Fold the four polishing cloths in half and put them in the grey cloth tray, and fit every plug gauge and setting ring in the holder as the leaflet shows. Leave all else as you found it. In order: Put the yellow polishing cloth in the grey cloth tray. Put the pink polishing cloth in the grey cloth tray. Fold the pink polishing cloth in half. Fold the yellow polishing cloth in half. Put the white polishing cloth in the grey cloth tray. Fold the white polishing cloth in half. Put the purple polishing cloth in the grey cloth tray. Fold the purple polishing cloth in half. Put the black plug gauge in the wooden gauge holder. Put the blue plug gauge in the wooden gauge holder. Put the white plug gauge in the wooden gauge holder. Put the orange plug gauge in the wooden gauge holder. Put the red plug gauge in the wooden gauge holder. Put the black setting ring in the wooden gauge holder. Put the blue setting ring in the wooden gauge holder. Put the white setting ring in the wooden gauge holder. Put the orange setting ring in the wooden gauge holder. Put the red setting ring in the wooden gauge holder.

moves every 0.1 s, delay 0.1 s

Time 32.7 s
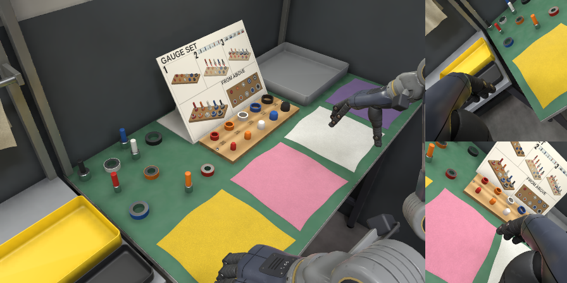C541 R589638416500600500427500568096t515488623i521606624m504606625r487607622l472604602e616652362 L521630309500600500573500432096t515512623i521394624m504394625r487393622l472396602e544643248

R502500500 L502499500
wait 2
Re500500499 L501500500e500500499
Re500499498 Le500500499
R501500500e500500498 Le499500498
Re501500499 Le501499499
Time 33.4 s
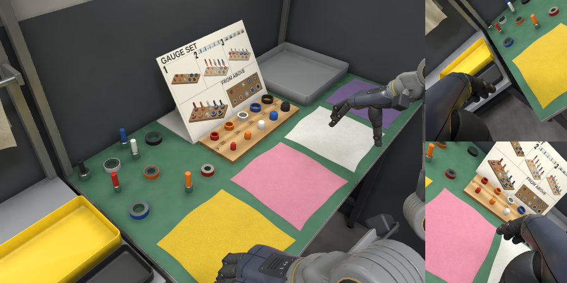C541 R589638416500600500427500569096t515488623i521606624m504606625r487607622l472604602e616652362 L520631309500600500573500432096t515512623i521394624m504394625r487393622l472396602e544643248

Re501499498 Le500499498
Re501499496 L502500500e501499497
Re501499496 Le501499497
Re501499496 Le501498497
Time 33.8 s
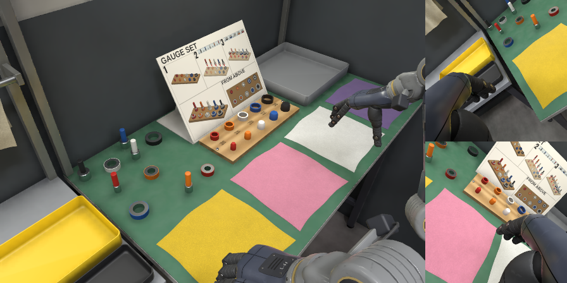C541 R588638416500600500427500568096t515488623i521606624m504606625r487607622l472604602e617651360 L520631309500600500573500432096t515512623i521394624m504394625r487393622l472396602e544642246

Re502498497 Le502498497
R502500500e503497496 Le502497497
Re503497495 Le503497496
Re503497495 Le503498496
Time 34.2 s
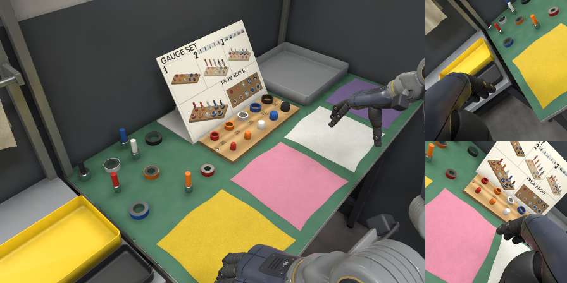C541 R589639416500600500427500569096t515488623i521606624m504606625r487607622l472604602e618650358 L520631309500600500573500432096t515512623i521394624m504394625r487393622l472396602e545641245

Re504497496 Le503498497
Re504496496 Le504497497
Re505496495 Le505497497
Re505496495 Le505497497
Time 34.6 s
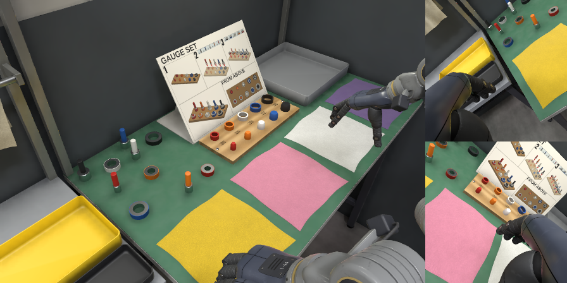C541 R588639416500600500427500568096t515488623i521606624m504606625r487607622l472604602e619649357 L520631309500600500573500432096t515512623i521394624m504394625r487393622l472396602e547640243

Re505496495 Le506497497
Re506495495 Le506497497
Re506494495 Le507496497
Re506494495 Le507496497
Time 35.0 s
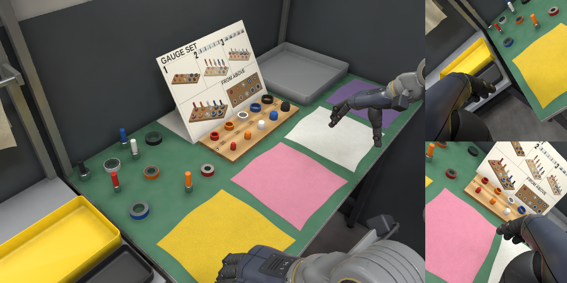C541 R588639416500600500427500568096t515488623i521606624m504606625r487607622l472604602e621647354 L520631309500600500573500431096t515512623i521394624m504394625r487393622l472396602e549638242

R502499500e506494495 Le507496497
Re507494495 Le507495497
Re507494495 Le508495497
R501499500e507494495 Le508495498
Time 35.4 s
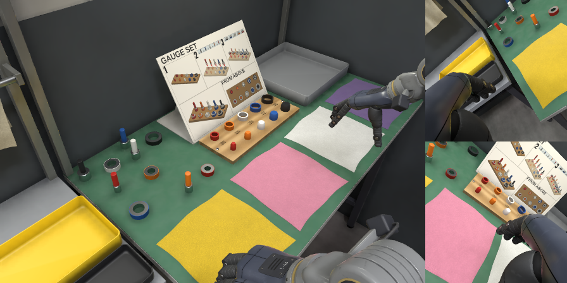C541 R589638416500600500427500568096t515488623i521606624m504606625r487607622l472604602e625644351 L520631309500600500573500432096t515512623i521394624m504394625r487393622l472396602e553636240

Re506494496 Le506496499
Re504496497 L502498500e505497499
Re503497498 Le503497500
L501498500
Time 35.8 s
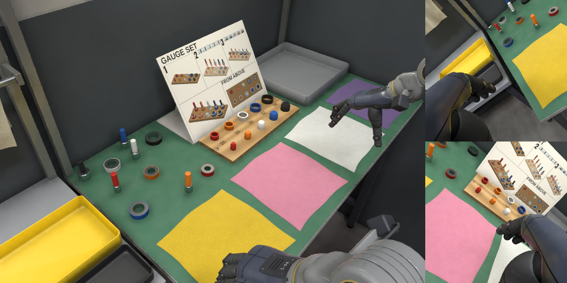C541 R588638416500600500427500568096t515488623i521606624m504606625r487607622l472604602e627642350 L521631309500600500573500432096t515512623i521394624m504394625r487393622l472396602e556634239

Re502498500 Le502498500
R502498500
R502498500
hold
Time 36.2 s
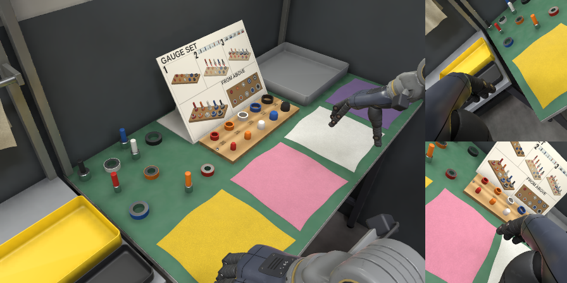C541 R588638416500600500427500568096t515488623i521606624m504606625r487607622l472604602e628641350 L520631309500600500573500432096t515512623i521394624m504394625r487393622l472396602e557634239

hold
B501501500
B507504500
B518510500
B531516500
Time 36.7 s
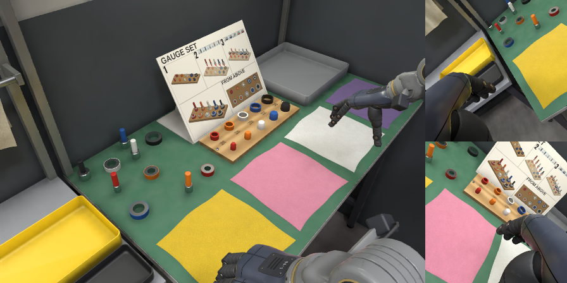C541 R587638416500600501427500568096t515488623i521606624m504606625r487607622l472604602e624641350 L519630309500600500573500432096t515512623i521394624m504394625r487393622l472396602e553634240

B540521500
B546524500
B547526500
B546525500
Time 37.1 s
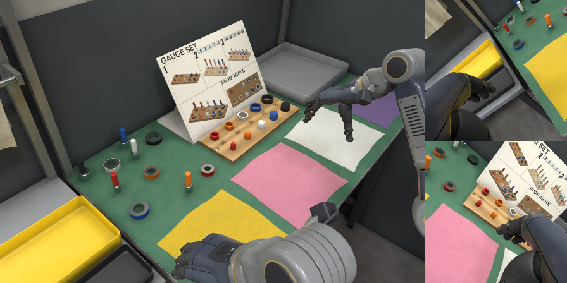C541 R566639422500600500427500568096t515488623i521606624m504606625r487607622l472604602e603641356 L498631316500600500573500432096t515512623i521394624m504394625r487393622l472396602e532634246

B540522499
B532517500
B521511500
B510505500
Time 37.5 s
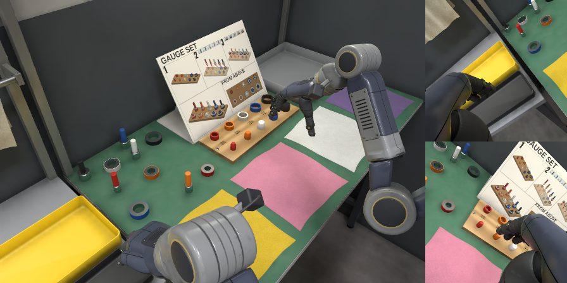C541 R548638426501600500427500568096t515488623i521606624m504606625r487607622l472604602e587641360 L480631320501600500573500432096t515512623i521394624m504394625r487393622l472396602e516634250

hold
hold
hold
hold
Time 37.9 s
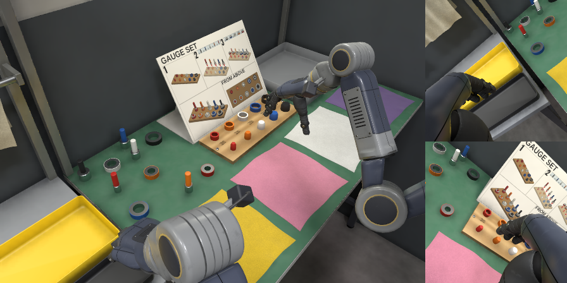C541 R549638427500600500427500569096t515488623i521606624m504606625r487607622l472604602e587641361 L480630320500600500573500431096t515512623i521394624m504394625r487393622l472396602e515634250

hold
hold
hold
hold
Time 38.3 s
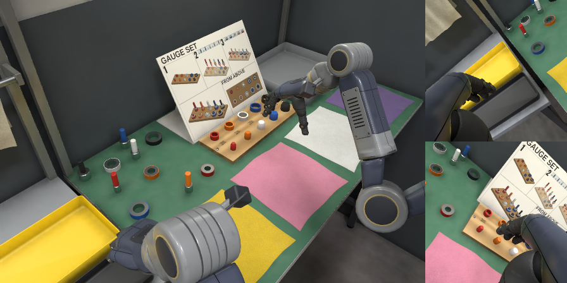C541 R547638427501600500427500568096t515488623i521606624m504606625r487607622l472604602e587641361 L479631320500600500573500432096t515512623i521394624m504394625r487393622l472396602e515634250

R500503495t500507501i500493501m500493500r500493500l500495503 L504503504t500493501i500507501m500508500r500508500l500505503
R496508491499499501500t500511501i500488501m500488500r500488500l500491505 L505509510501501500500t500489501i500512501m500512500r500512500l500509505
R492512485t500512501i500487501m500488500r500488500 L507515516501501499500t500488501i500513501m500512500r500512500
R489515481499498502500t500512500i500489500m500488500r500488500l501490504 L510520520501502499500t500488500i500511500m500512500r500512500l501510504
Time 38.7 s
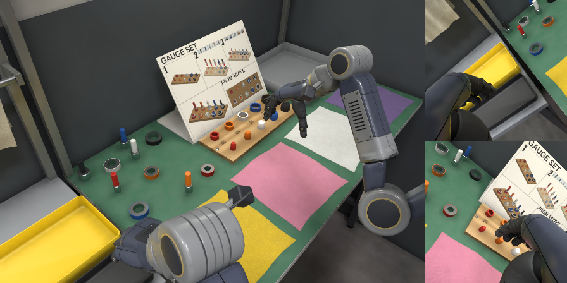C541 R546640425500600500427500568090t515494624i521598626m504600625r488600622l472600605e587643359 L480632322500600501572500431090t515506624i521402626m504401625r488400622l472400605e516635251

R487519476499497502500t500506500i500499500m500498500r500494500 L512524525502502499500t500494500i500501500m500502500r500506500
R486521473498498502500t500511500i500495500m500497500r500494500l501494502 L514526528502502499500t500489500i500505500m500503500r500506500l501506502
R486522471498498502500t500504500i500498500m500497500l500496501 L514527529502503499500t500496500i500502500m500503500l500504501
R485523471498497503500t500503500i500496500m500495500r500496500 L514528530503503499500t500497500i500504500m500505500r500504500e509515511
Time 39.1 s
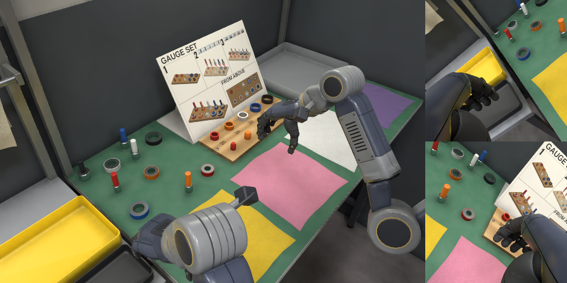C541 R539649413497600497424499566067t515508624i521589626m504591625r488588622l473589609e594650350 L485644335503600503570500429067t515492624i521411626m504409625r488412622l473411609e519644257

R485523471499497503500i500497500m500495500 L514528529503502499500i500503500m500505500
R485522471499498503500t500510500i500496500m500498500 L514528529502502499500t500489500i500505500m500502500
R485523472498498502500t501523497i500489499m500495499 L514529529502502499500t501475497i500512500m500505500
R486525474498497502500t500503500i500499500m500498500e513509487 L513530528502502500500t500497500i500501500m500502500
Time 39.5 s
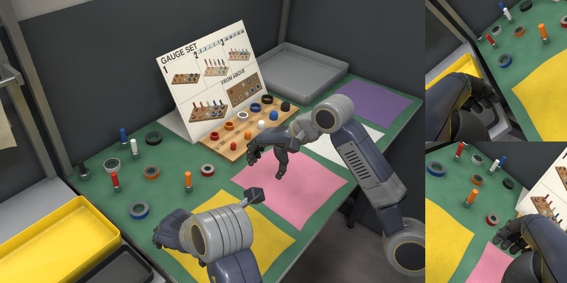C541 R532659400493600496422498563057t515513625i521584626m504586625r488586622l473587609e601656344 L491657348505600506567501426056t515486625i521416626m504414625r488415622l473413609e524650263

R489529479499498502500t500491500m500499500 L511533523502502500500t500510500m500501500
R493533485499499502500 L508536516502502500500t499516501m500499500
R497533493 L505535508e517513498
R500530498 L503531502i500499500
